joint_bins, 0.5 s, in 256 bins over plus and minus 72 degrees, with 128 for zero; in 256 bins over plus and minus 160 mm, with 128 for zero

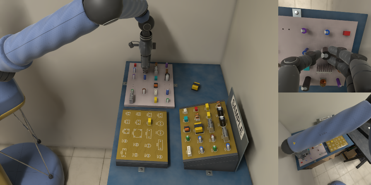R joints -34 132 22 109 -58 25 98, 701 -489 39, 3 2 -100, 77 64 4, 15, tips 0 -19 177, 15 18 178, -15 18 178. Torso joints 548. Base. Camera -195 -1270 928, 55 50 -67, 68 -73 0

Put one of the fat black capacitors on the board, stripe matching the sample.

131 129 128 127 126 131 127 1 128 128 128 128 128 128 128 128 128 128 128 128 128
